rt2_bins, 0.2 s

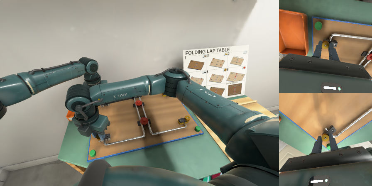R 362 60 51, -1 0 -100, -59 -80 1, 24. L 562 39 50, 0 -1 -100, -21 -98 1, 22. Base. Head -19 41. Camera 108 -27 465, 71 -24 -66, -32 -95 0

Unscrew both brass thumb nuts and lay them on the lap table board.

0 128 127 128 129 130 211 254 129 128 128 129 129 211 254 128 128 128 128 128
